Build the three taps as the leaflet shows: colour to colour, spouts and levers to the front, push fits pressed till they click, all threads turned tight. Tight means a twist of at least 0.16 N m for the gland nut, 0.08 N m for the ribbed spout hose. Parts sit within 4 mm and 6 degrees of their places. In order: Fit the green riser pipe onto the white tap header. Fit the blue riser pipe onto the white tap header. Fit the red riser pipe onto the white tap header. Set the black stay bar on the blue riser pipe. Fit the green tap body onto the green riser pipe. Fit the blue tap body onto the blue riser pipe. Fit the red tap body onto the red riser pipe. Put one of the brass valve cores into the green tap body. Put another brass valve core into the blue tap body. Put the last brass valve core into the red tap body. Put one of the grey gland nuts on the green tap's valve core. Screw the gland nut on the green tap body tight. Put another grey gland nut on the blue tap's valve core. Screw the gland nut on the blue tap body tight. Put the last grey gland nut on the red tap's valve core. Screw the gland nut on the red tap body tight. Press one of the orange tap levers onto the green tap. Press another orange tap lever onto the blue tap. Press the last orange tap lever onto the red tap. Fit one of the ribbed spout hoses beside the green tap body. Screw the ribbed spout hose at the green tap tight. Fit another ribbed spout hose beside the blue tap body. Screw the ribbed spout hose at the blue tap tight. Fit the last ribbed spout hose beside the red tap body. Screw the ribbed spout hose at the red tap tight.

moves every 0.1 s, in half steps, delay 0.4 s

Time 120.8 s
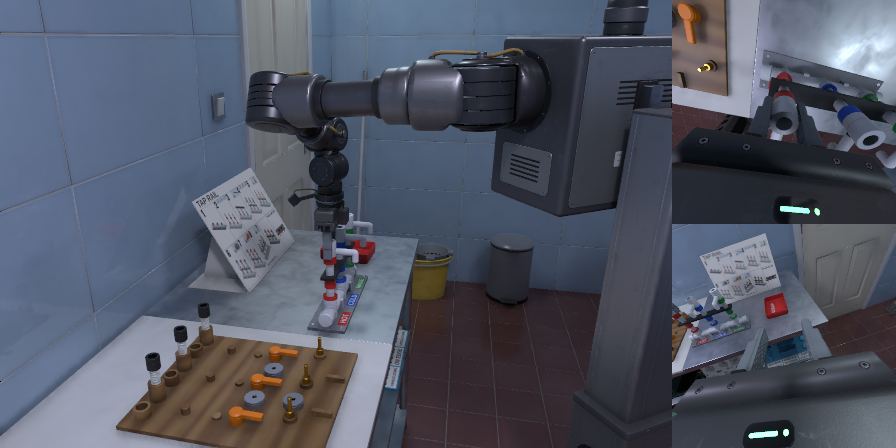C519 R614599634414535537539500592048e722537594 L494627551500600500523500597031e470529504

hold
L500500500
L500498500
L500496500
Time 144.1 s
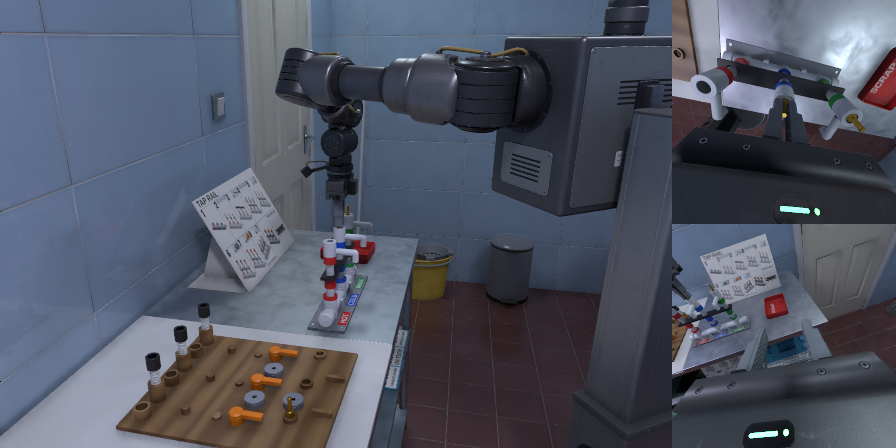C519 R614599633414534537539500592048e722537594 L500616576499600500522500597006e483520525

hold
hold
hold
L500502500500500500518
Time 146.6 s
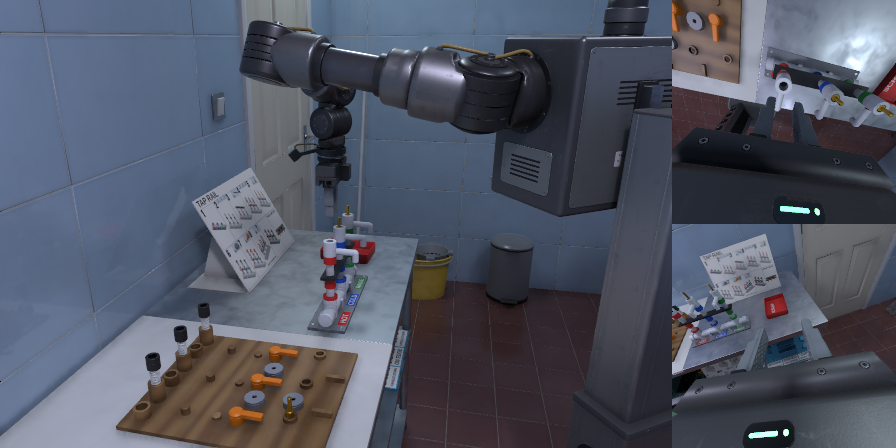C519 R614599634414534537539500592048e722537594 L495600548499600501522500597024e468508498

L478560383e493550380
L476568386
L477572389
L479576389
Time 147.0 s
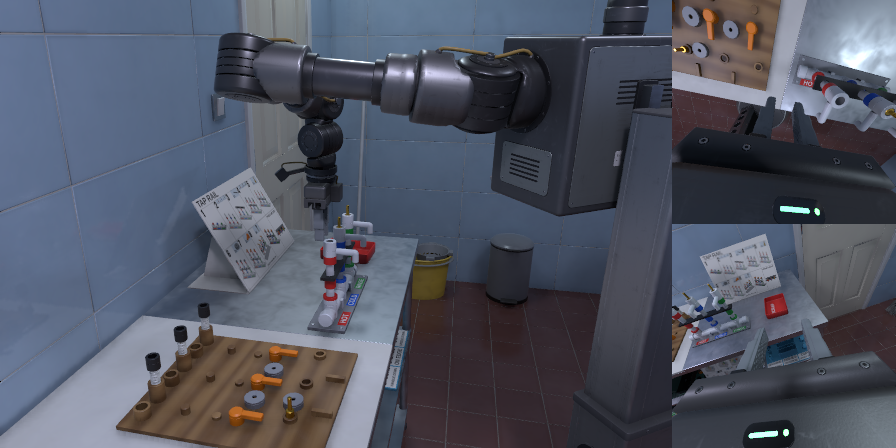C519 R614599634414534537539500592048e722537594 L490606522499600501523500597024e462514475

L479576389
L481576391
L479578391e524508417
L478576393500500498500e520496437
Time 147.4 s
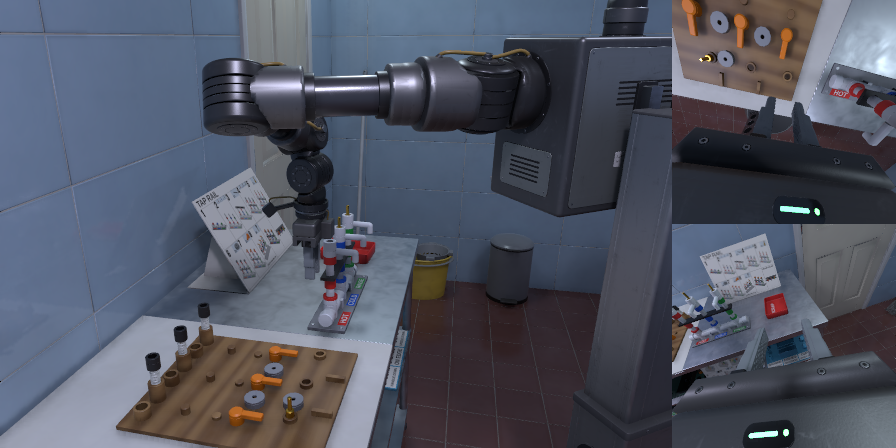C519 R614599633414535537539500592048e723537594 L485619500500600500523500597024e462523451

L478574393e516490456
L480566404500500500500e507490475
L483556419e504496491
L488542440e498498500
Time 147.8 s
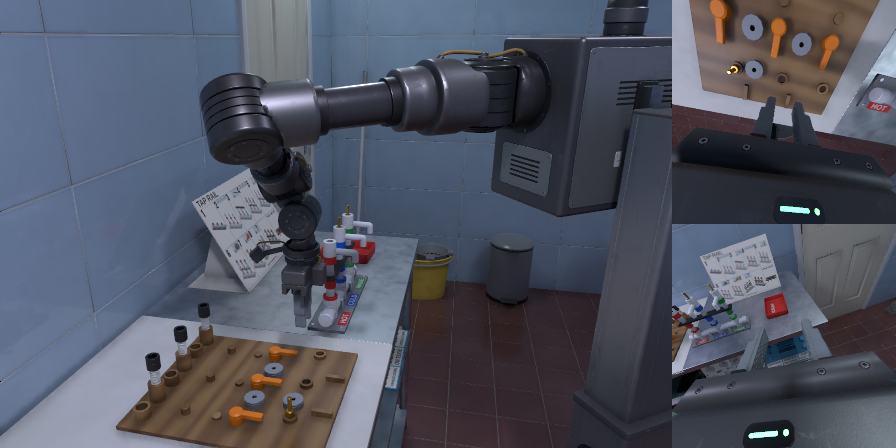C519 R614599633414535537539500592048e722537594 L482633481500600500523500597024e467527432

L493530458
L496516479
hold
hold
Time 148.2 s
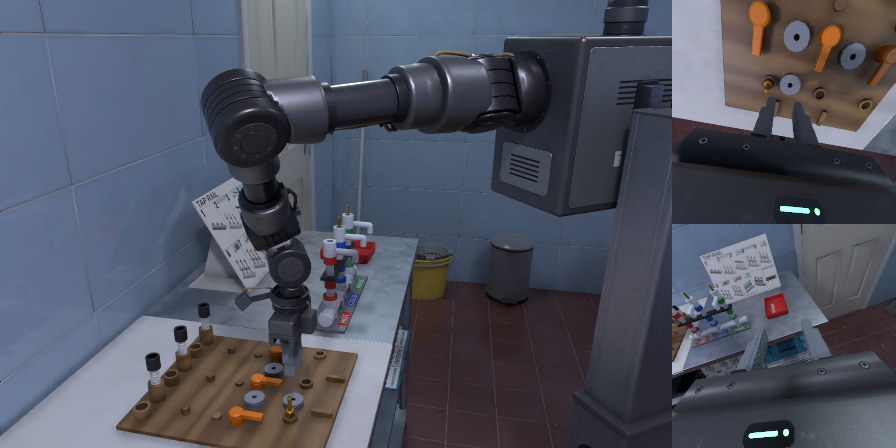C519 R614599633414535537539500592048e722537594 L477648460500600500523500597024e469526427

L502500500
hold
hold
L500506500
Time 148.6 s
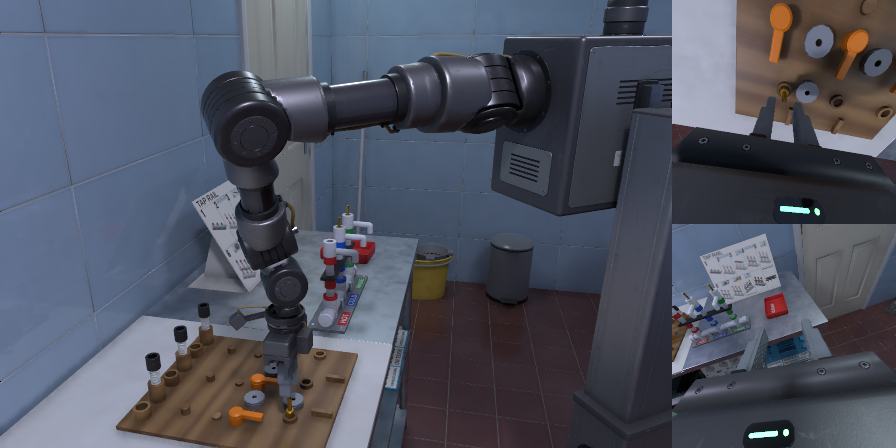C519 R614599634414535537539500592048e722537594 L476652454500600500523500597024e469526427

L500514500
L500524500
L500530500
L502532500
L502532500
L502526500
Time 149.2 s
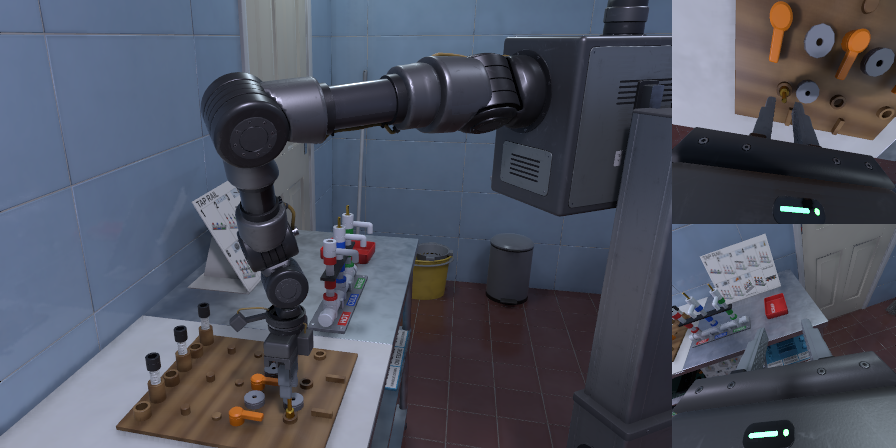C519 R614599633414534537539500592048e722537594 L477653454500600500523500597024e468527428

L500520498
hold
L500504500
hold
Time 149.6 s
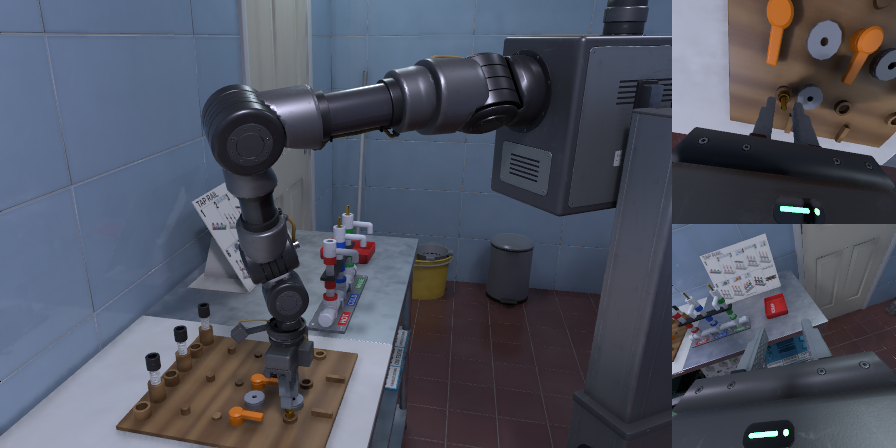C519 R614599634414535537539500592048e722537594 L477659454500600500522500597024e466531433

hold
L500500500500500500476
hold
hold
hold
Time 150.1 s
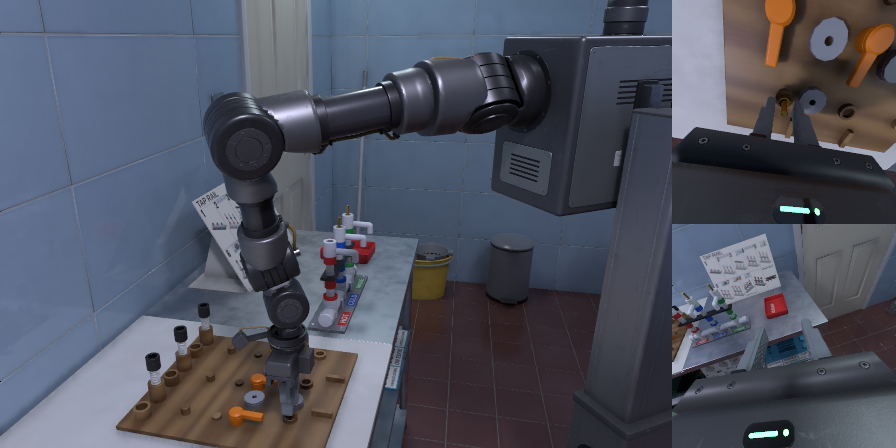C519 R614599634414535537539500592048e722537594 L477662454500600500522500597024e466533436

hold
hold
L500490500
L500476500
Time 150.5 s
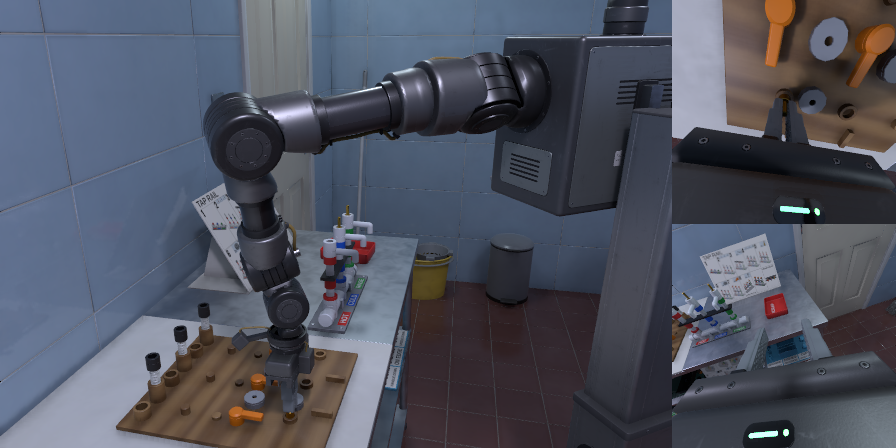C519 R614599634414535537539500592048e722537594 L477662454500600500522500597006e466533436

L500454502
L502434502
L503416513
L506402528
L510398549
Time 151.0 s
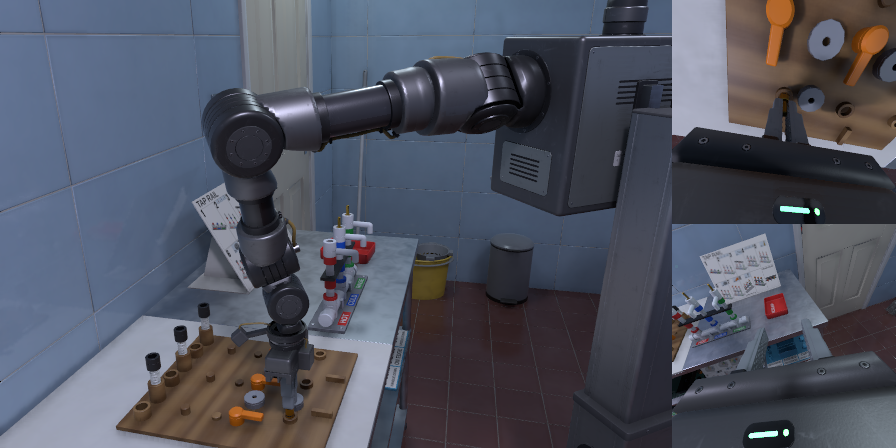C519 R614599634414535537539500592048e722537594 L477660454500600500522500597006e466531434

L512398566
L516406585
L519414602
L520420615
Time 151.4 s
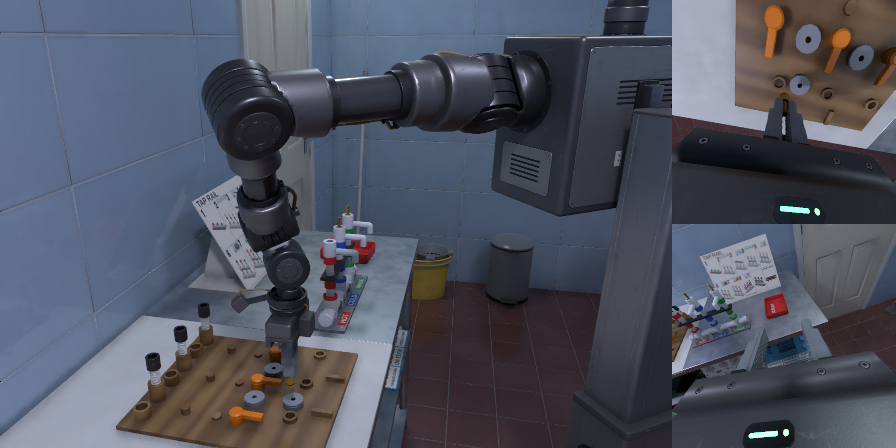C519 R614599633414534537539500592048e722537594 L477645456500600500522500597006e470522423

L521424619
L523428622
L523434620
L524444614
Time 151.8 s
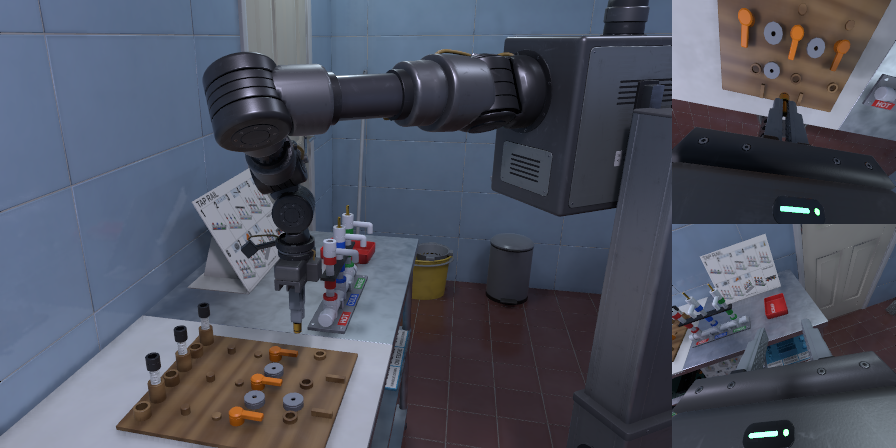C519 R614599633414534537539500592048e722537594 L481624474500600500523500597006e470520423

Re500500500 L521456601e480494610
L517466590e486478601
Re500500500 L515470591e492466603
Re500498500 L521480609e500460621
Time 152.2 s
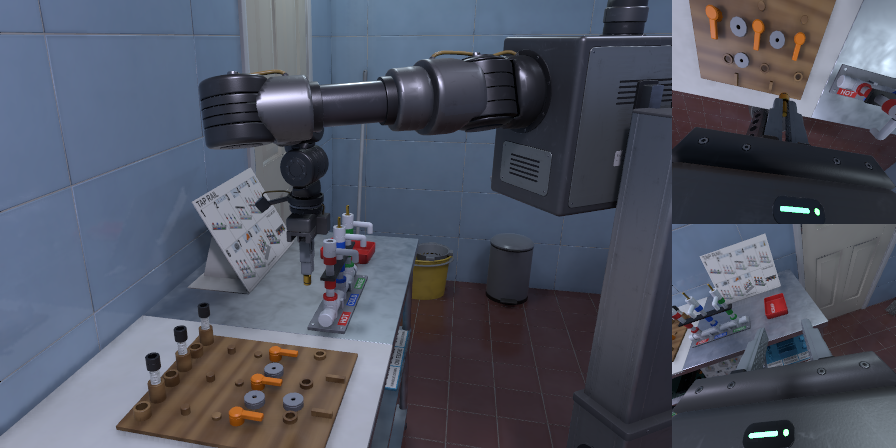C519 R614599633414535537539500592048e722537594 L484612494500600500523500597006e464526441

L526488624e511444639
L524502632e520444642
L522512626e529462629
L520520605502500500500
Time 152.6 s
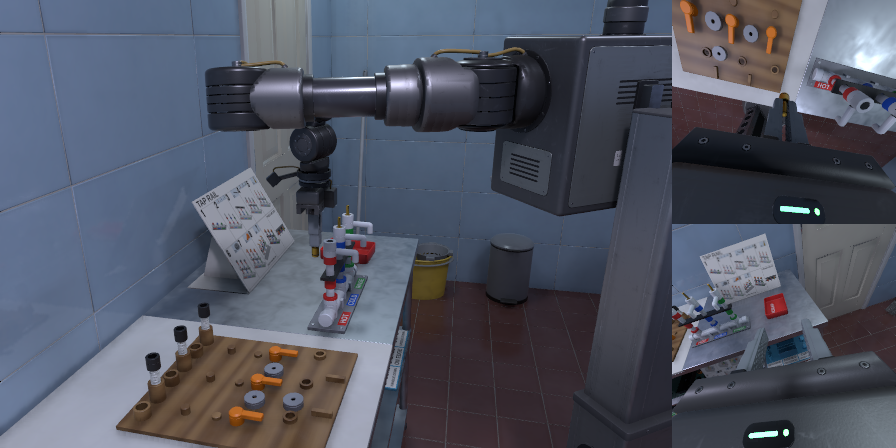C519 R614599633414535537539500592048e722537594 L488604516500600500522500597006e461523462

L516520579
L511518554
L507514534
L504510517
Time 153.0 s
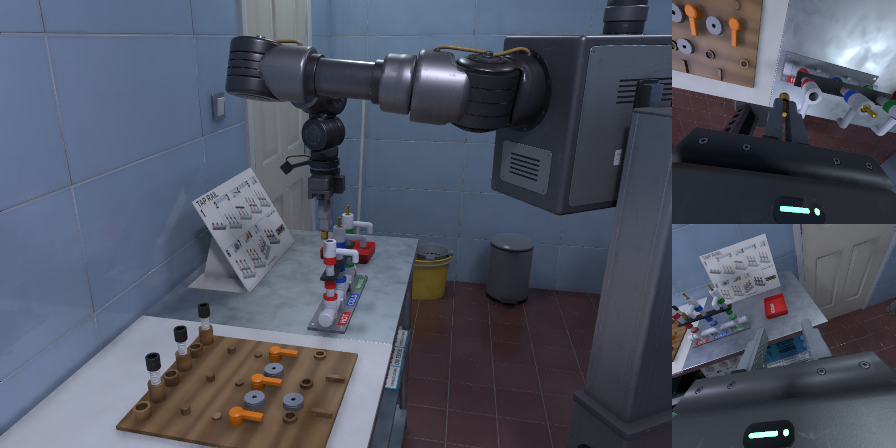C519 R614599634414535537539500592048e722536594 L492605540500600499522501597006e464514489

hold
hold
hold
hold
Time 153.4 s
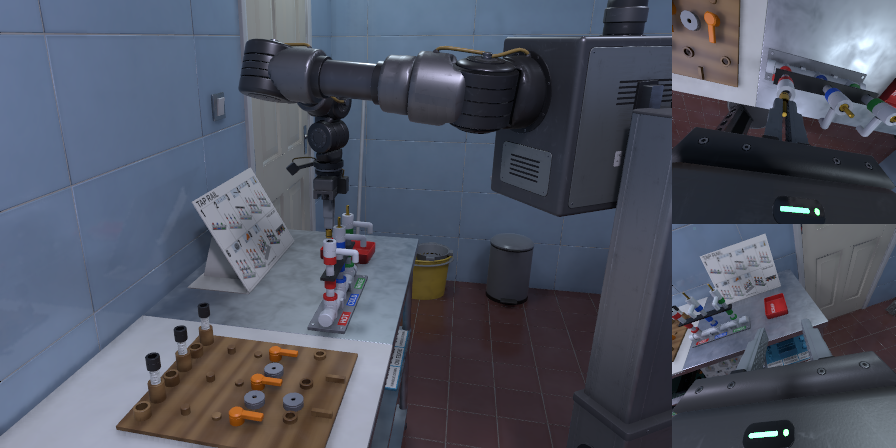C519 R614599633414535537539500592048e722536594 L494608550500600500522500597006e468515501

hold
hold
hold
L500502500
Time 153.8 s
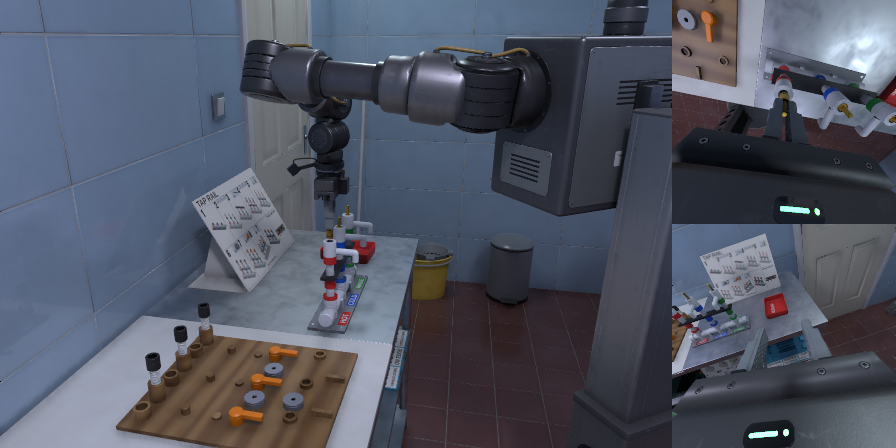C519 R614599634414534537539500592048e722537594 L495608551500600500522500597006e469515502

L500506500
L500510498
L500512498
L500514500
L500514500
L500512500
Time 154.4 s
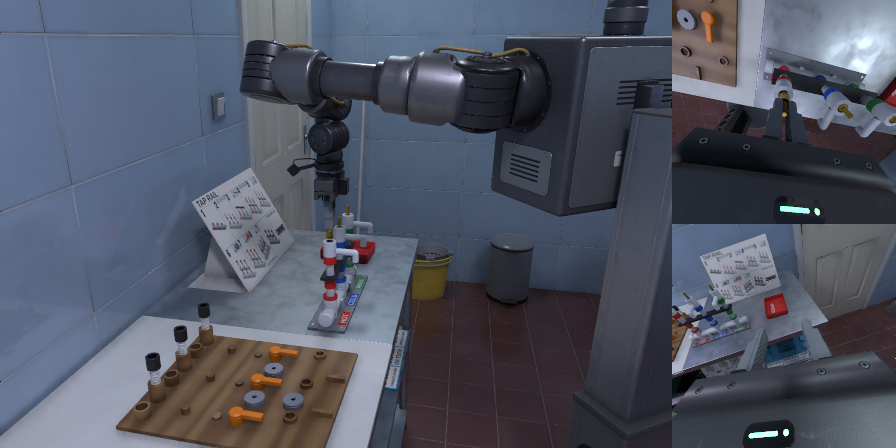C519 R614599634414535537539500592048e722537594 L495609551500600500522500597006e469516502

L500512500
L500512500
L500512500
L500512500
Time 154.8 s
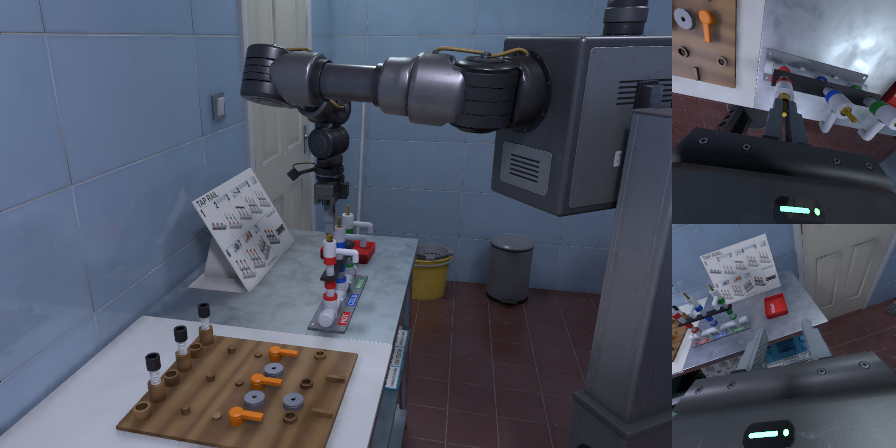C519 R614599634414535537539500592048e722537594 L494612551500600500522500597006e469517502

L500512500
L500512500500500502500
L500512500
L500512500
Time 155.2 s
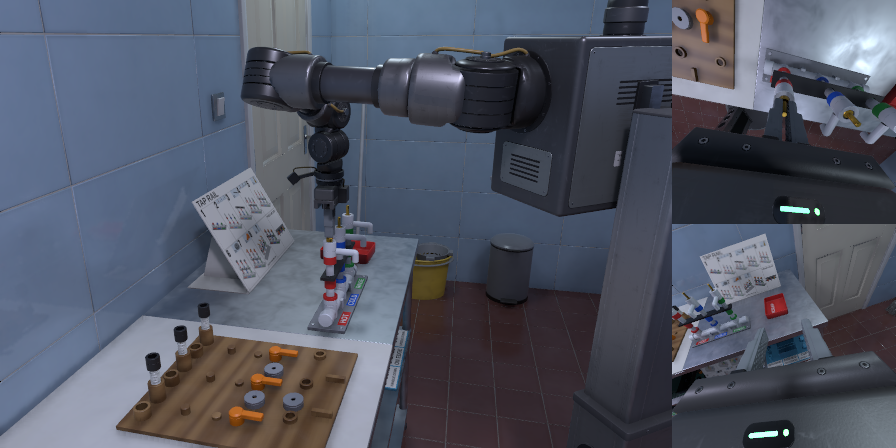C519 R614599634414535537539500592048e722537594 L494614551500600500522500597006e469519502

L500516500
L498500502
L498500500
hold
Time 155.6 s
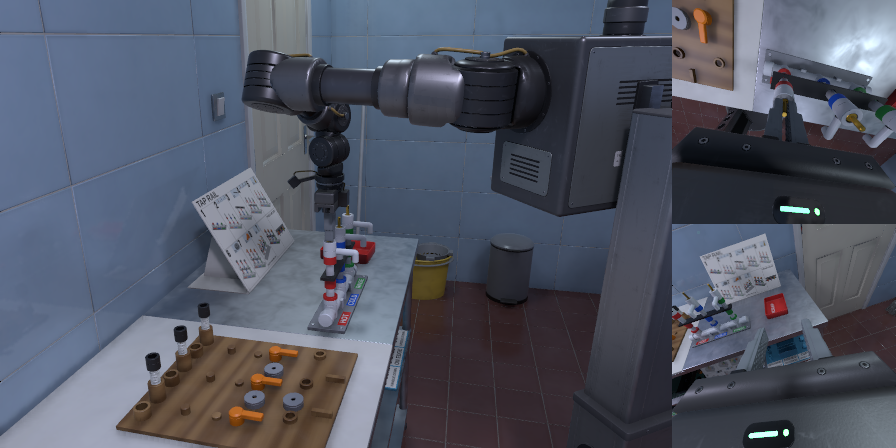C519 R614599634414535537539500592048e722536594 L495616551500600500523500597006e469520503

hold
hold
hold
L500500500500500500540
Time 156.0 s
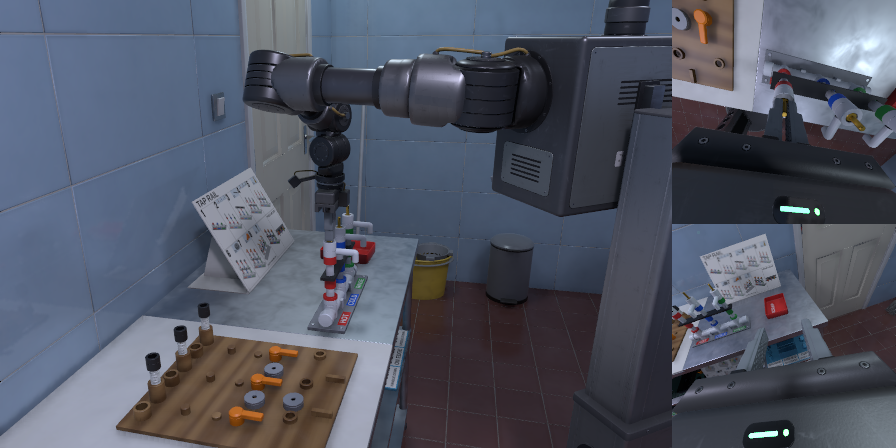C519 R614599633414534537539500592048e722537594 L495616551499600500523500597006e469520503

L500502500500500500540
L500502500500500500540
L500500500500500500540
L500498500500500500527
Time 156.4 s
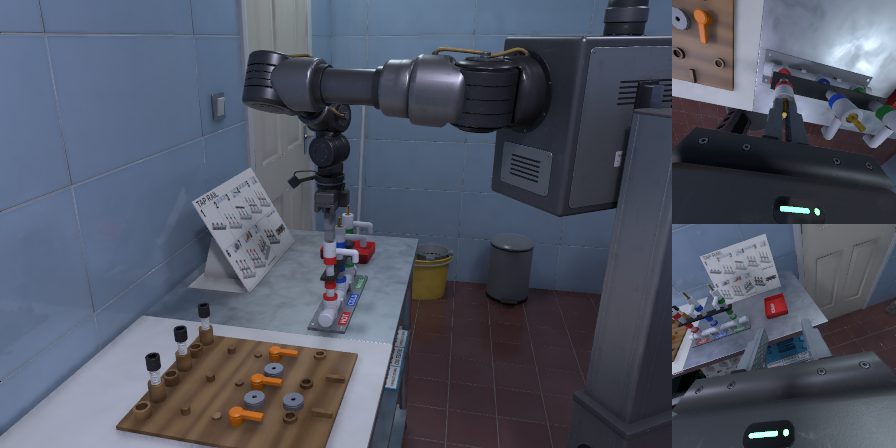C519 R614599633414534537539500592048e722537594 L494616551499600500523500597006e469520503

hold
hold
L500492500
L500480500
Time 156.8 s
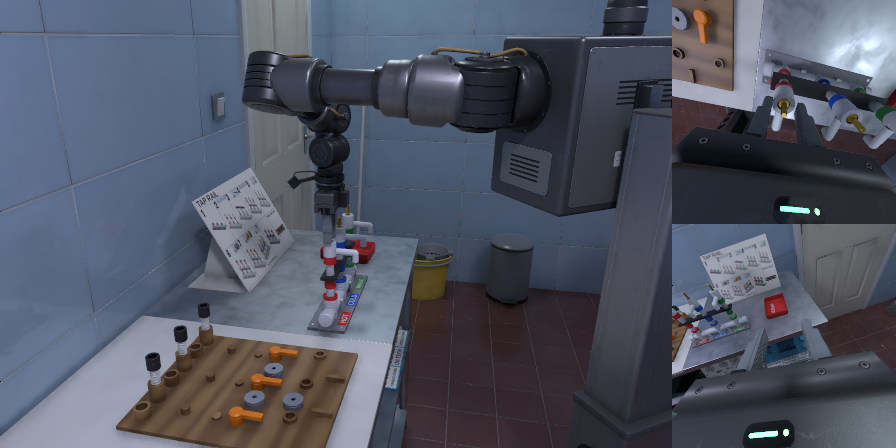C519 R614599634414535537539500592048e722537594 L494616551499600500522500597039e469520503

L501464496
L498450491500496500500
L492444480500490500500e491460474
L483446466500482500500e487452458
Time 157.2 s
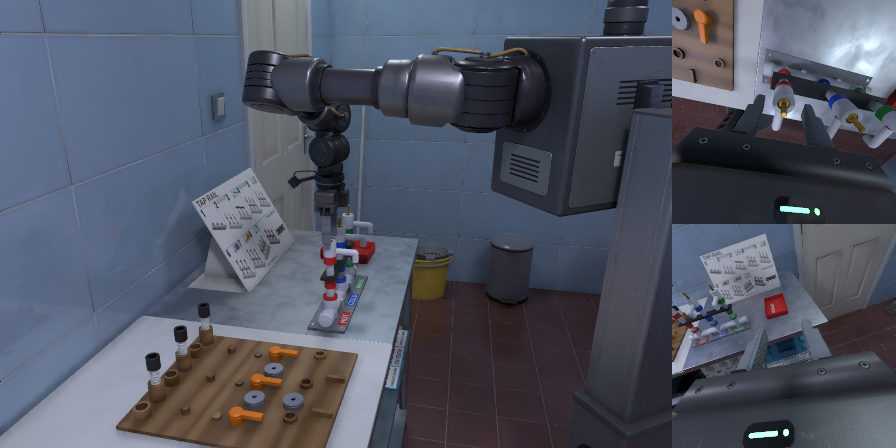C519 R614599634414535537539500592048e722537594 L494616551499600500522500597052e469520503

L475464445498472500500e482466443
L466488429498464498500e477492425
L459518415500456498500
L453542406500450500500
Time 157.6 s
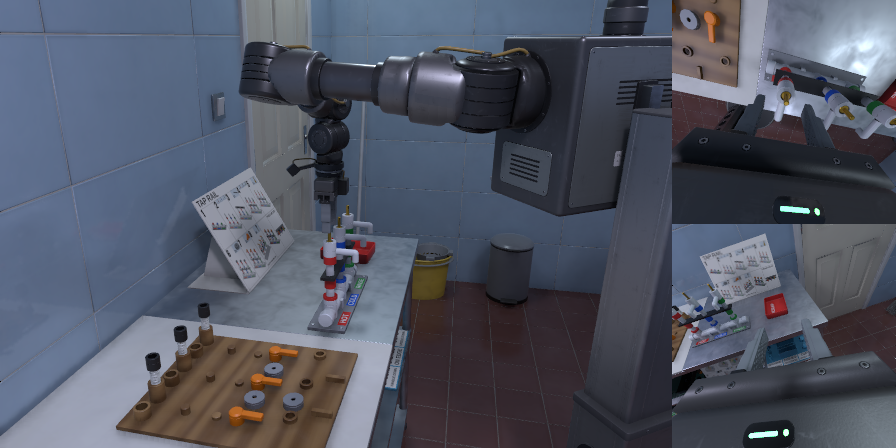C519 R614599634414535537539500592048e722536594 L494608550499600500521500598052e468515500

L454564402500450500500
L455576406500452500500
L458588413500454500500
L460594420500456500500
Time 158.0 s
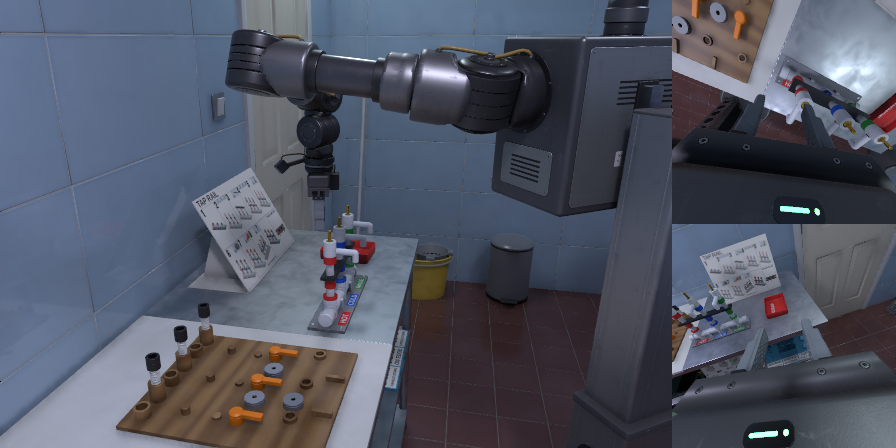C519 R614599634414534537539500592048e722537594 L488604537500600500497500600052e464512486

L463598424500460500500
L465600425500462500500
L465604427500464500500
L464606429500464500500
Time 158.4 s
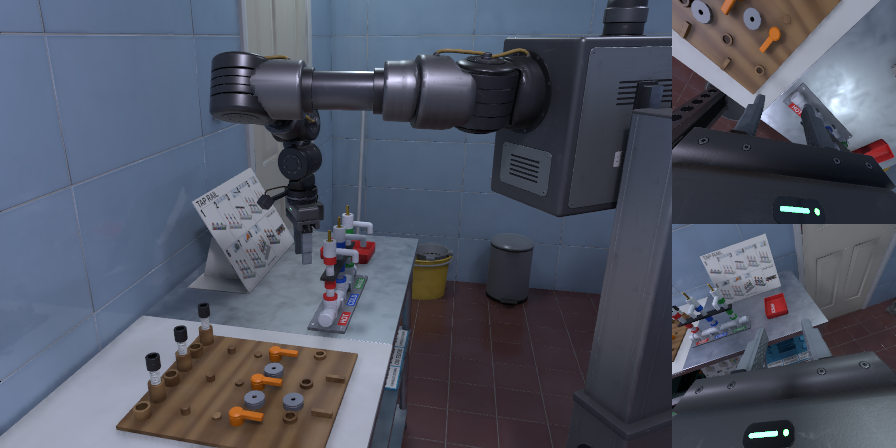C519 R614599633414535537539500592048e722537594 L479618519500600500465500594052e461521468

L469596436500466500500
L473582445502470500500
L481564457502478500500e505528487
L485548466500484500500e504522491
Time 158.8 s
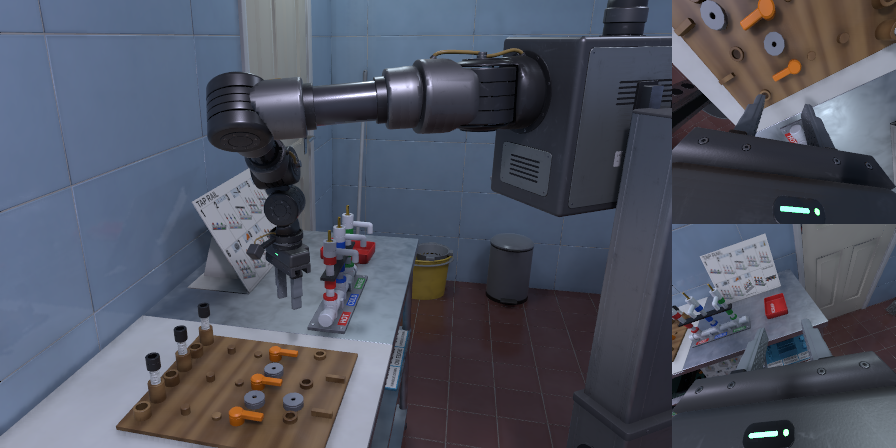C519 R614599634414535537539500592048e722537594 L472638504500600500441500581052e461529458

L492528480500490500500
L495512493
hold
hold
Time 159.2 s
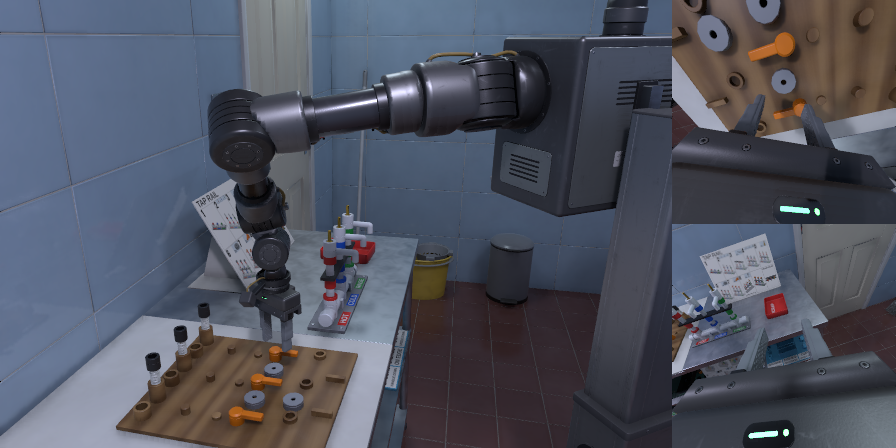C519 R614599634414535537539500592048e722537594 L466655493501600500426500567052e462535455

hold
hold
L500506498
L500514498
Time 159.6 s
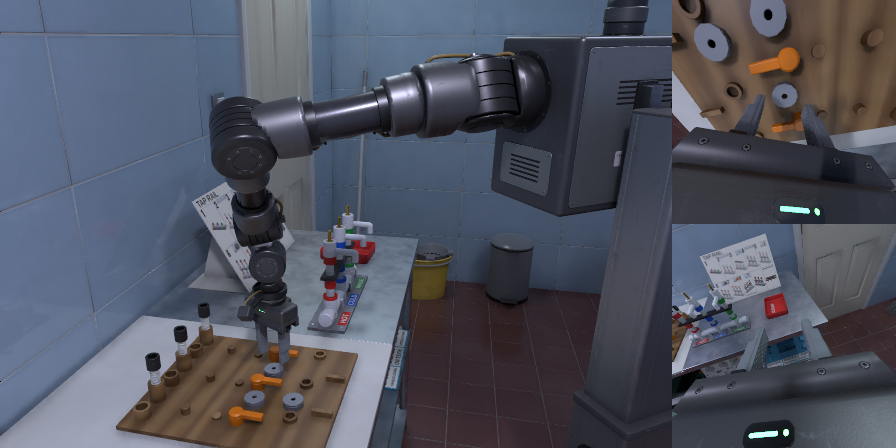C519 R614599633414535537539500592048e722537594 L465658490501600500423500564052e463537455

L500524498500500502500
L498528500
L498532500
L498532500
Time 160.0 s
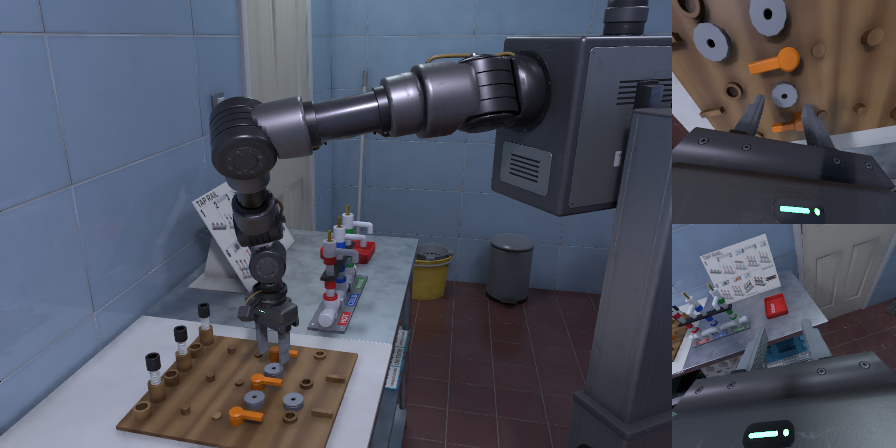C519 R614599633414535537539500592048e722537594 L465659490501600500423500564052e463537455

L500526500
L500520500
hold
hold
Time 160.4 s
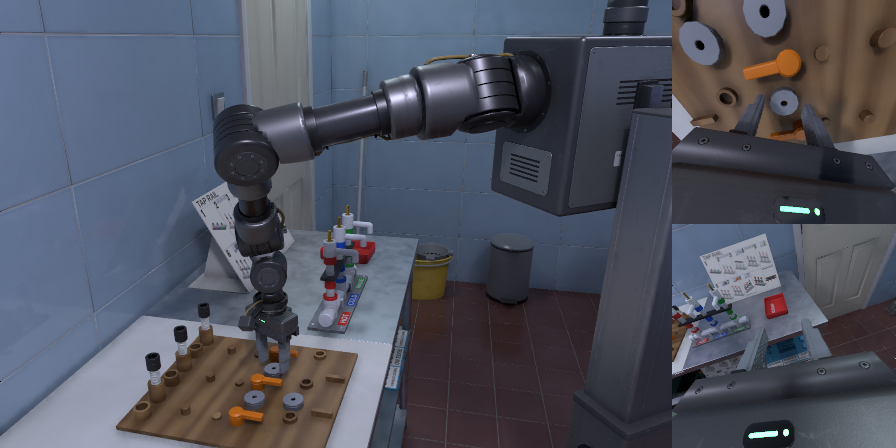C519 R614599634414535537539500592048e722537594 L465664490500600500423500564052e463541458

hold
L500500500502500500460
L500500500500500500460
L500500498500500500460
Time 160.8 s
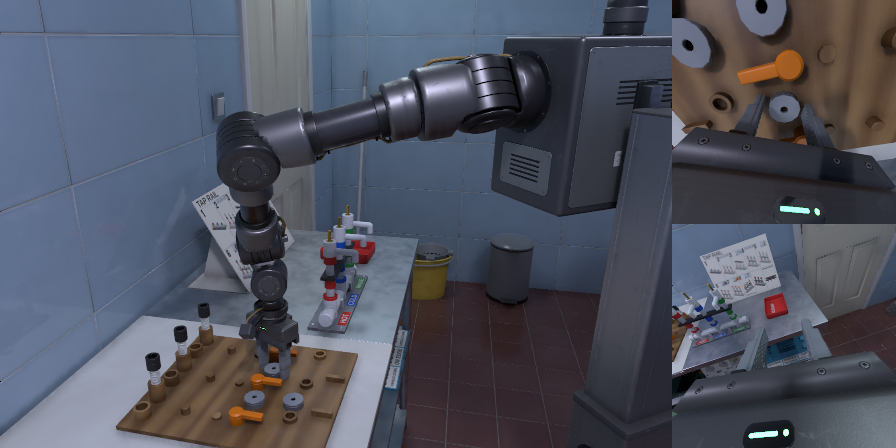C519 R614599634414535537539500592048e722536594 L465668490500600500423500564052e463544460

L500500500500500500490
L500498500500500500490
L500486502500500500490
L501472506500498500500
L502456517500494500500
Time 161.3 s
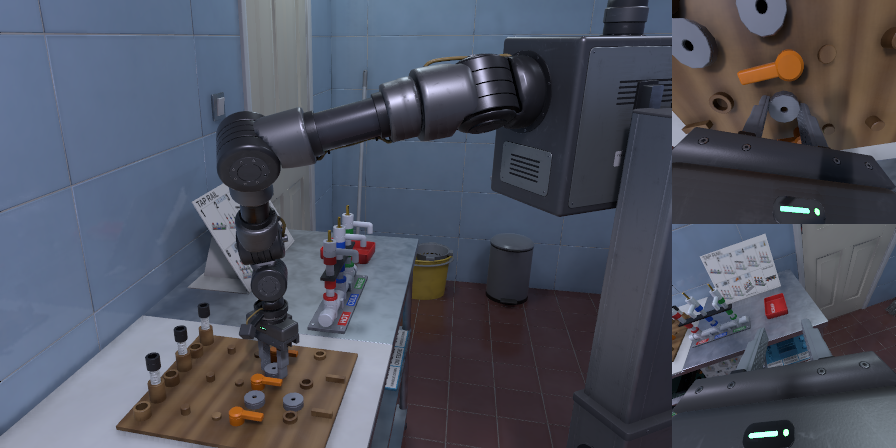C519 R614599634414535537539500592048e722537594 L465668490500600500423500564040e463544460

L505444534500490500500
L507426551500486500500
L508416567500482500500
L510408586500478500500
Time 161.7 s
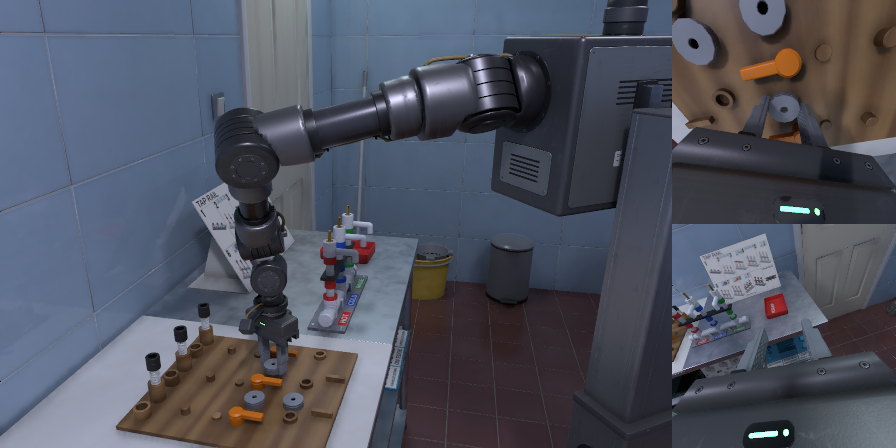C519 R614599634414535537539500592048e722537594 L465665491500600500423500563040e463542459

L512408597498474500500e495472552
L512408603498474500500e496472565
L512408607500472500500e498468573
L512410605500472500500
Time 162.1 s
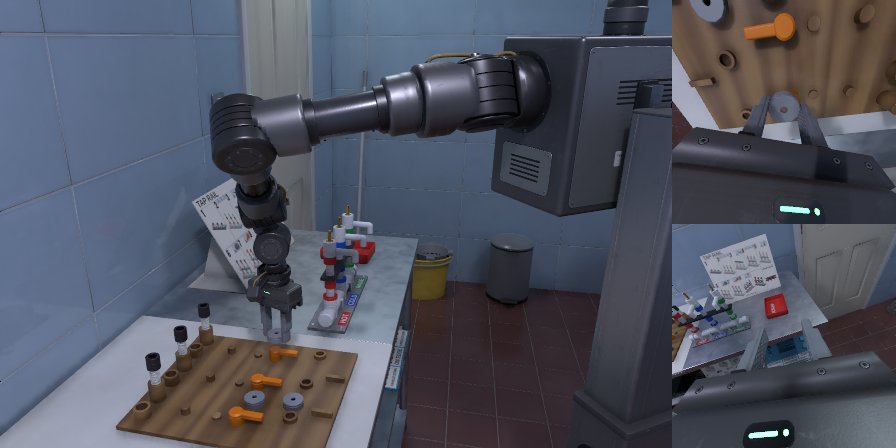C519 R614599633414534537539500592048e722537594 L466650501499600501416499555040e462536458

L514410605500472500500
L514412603500472500500
L518414606500472500500
Re500500500 L523418609500470500500e522452599
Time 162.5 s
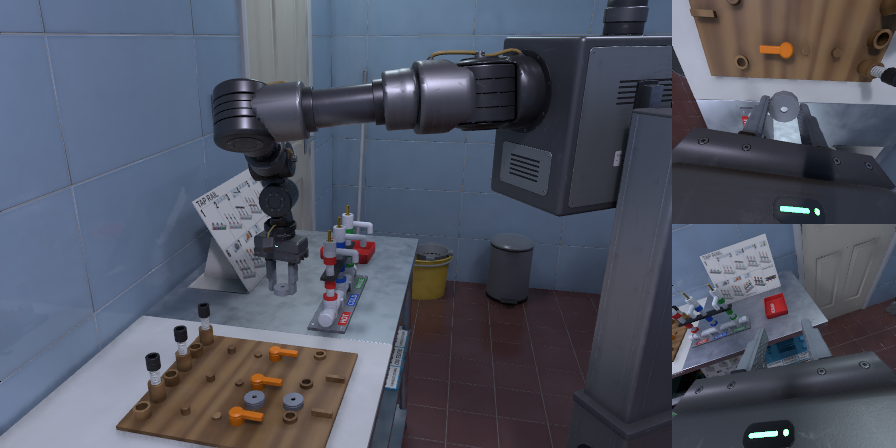C519 R614599634414535537539500592048e722537594 L468632521499600500408499539040e461531468

L529424611498470500500e532434607
L535432612500468500500e545428614
L543442614500468500500e552442610
L553458614500466500500e558468609
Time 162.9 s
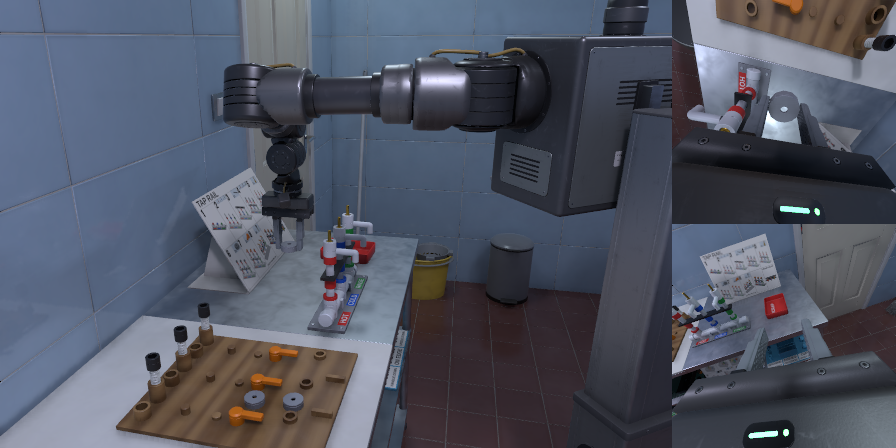C519 R614599633414535537539500592048e722537594 L471615542500600501402499520040e463525484

L561472614500466500500e568476609
L570488609502464500500e575484606
L577500609502464502500e582504604
L578512601502466500500e584520596
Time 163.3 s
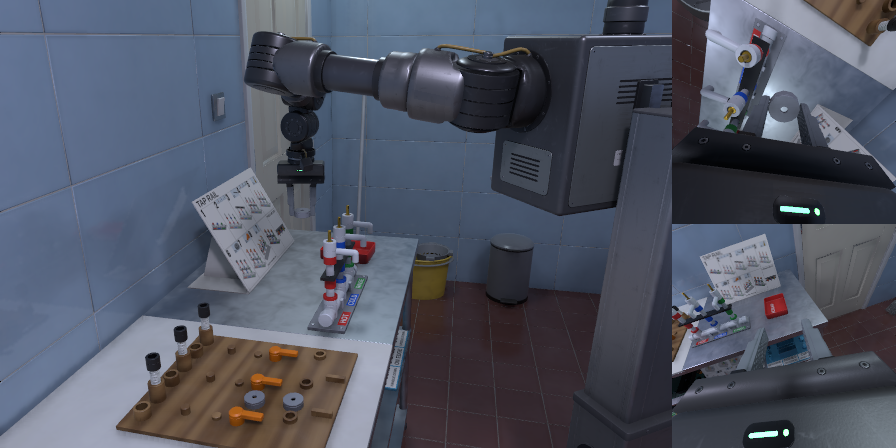C519 R614599634414535537539500592048e722536594 L479602564500600500400500498040e471512505

L576524592500470500500
L563528575502476500500
L551528558502482500500
L533526538502486500500
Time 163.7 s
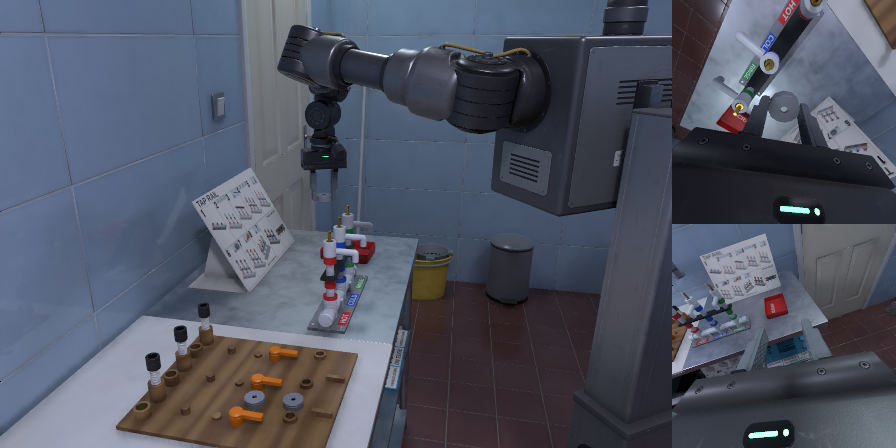C519 R614599634414535537539500592048e722537594 L492600586499600500403499474040e485509526

L520520523500492500500
L508512510500496500500
hold
hold
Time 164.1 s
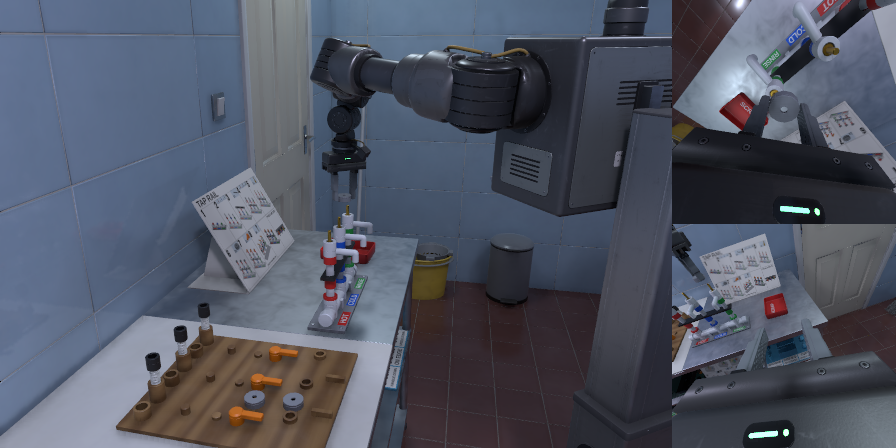C519 R614599634414535537539500592048e722537594 L504605599499600500408499461040e500515541

hold
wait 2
L500500500
L500504500
L500510502500500498500
